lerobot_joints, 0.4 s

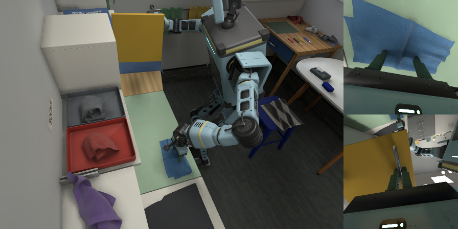R joints 75 47 -39 108 130 -62 -51, 453 -100 390, -10 98 -18, -99 -10 0, 10. L joints 108 75 -123 112 73 -56 -126, 362 422 17, -1 0 -100, 21 -98 0, 72. Torso joints 443. Base. Camera 575 979 1012, -17 -64 -75, -98 15 10
{"right_j1.pos": 74.5, "right_j2.pos": 46.6, "right_j3.pos": -38.6, "right_j4.pos": 108.1, "right_j5.pos": 130.1, "right_j6.pos": -61.6, "right_j7.pos": -51.2, "right_grip.pos": 9, "left_j1.pos": 108.0, "left_j2.pos": 75.5, "left_j3.pos": -123.1, "left_j4.pos": 111.8, "left_j5.pos": 73.3, "left_j6.pos": -56.3, "left_j7.pos": -126.1, "left_grip.pos": 66, "t1.pos": 442.8, "forward.pos": 0.0, "left.pos": 0.0, "turn_left.pos": 0.0}

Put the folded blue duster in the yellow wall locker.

{"right_j1.pos": 74.7, "right_j2.pos": 46.4, "right_j3.pos": -38.7, "right_j4.pos": 107.9, "right_j5.pos": 130.0, "right_j6.pos": -61.5, "right_j7.pos": -51.1, "right_grip.pos": 0, "left_j1.pos": 107.8, "left_j2.pos": 75.2, "left_j3.pos": -123.1, "left_j4.pos": 111.6, "left_j5.pos": 73.3, "left_j6.pos": -56.2, "left_j7.pos": -126.0, "left_grip.pos": 55, "t1.pos": 442.8, "forward.pos": 0.0, "left.pos": -0.1, "turn_left.pos": 0.0}
